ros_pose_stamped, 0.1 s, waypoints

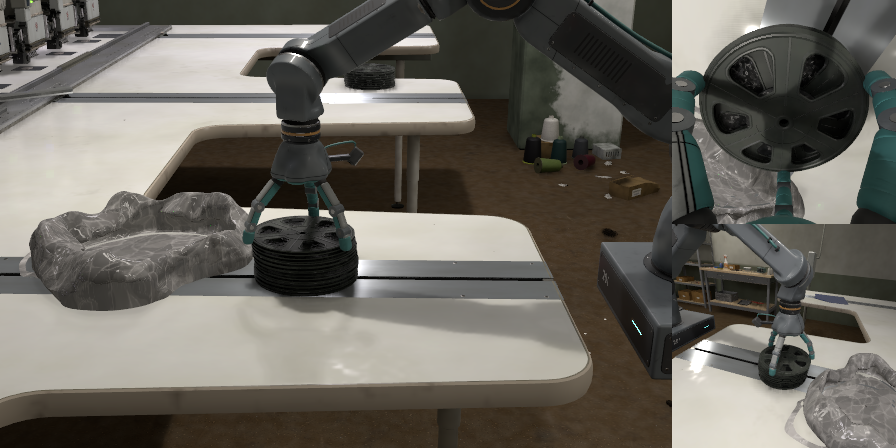R 657 -80 71, 0 0 -100, 14 99 0, 142, tips 0 -87 143, 76 43 143, -76 43 143. Camera 551 1206 552, 4 -94 -34, -100 -4 -1
pose: {position: {x: 0.6569, y: -0.0797, z: 0.0707}, orientation: {x: 0.070, y: 0.998, z: 0.001, w: 0.002}}
gripper: {position: 0.1421}
thumb: {thumb_x: 0.0000, thumb_y: -0.0872, thumb_z: 0.1433}
index: {index_x: 0.0756, index_y: 0.0435, index_z: 0.1431}
middle: {middle_x: -0.0756, middle_y: 0.0434, middle_z: 0.1430}

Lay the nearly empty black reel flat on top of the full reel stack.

pose: {position: {x: 0.6562, y: -0.0793, z: 0.0637}, orientation: {x: 0.071, y: 0.997, z: 0.001, w: 0.002}}
thumb: {thumb_x: 0.0000, thumb_y: -0.0718, thumb_z: 0.1483}
index: {index_x: 0.0543, index_y: 0.0309, index_z: 0.1502}
middle: {middle_x: -0.0534, middle_y: 0.0306, middle_z: 0.1502}
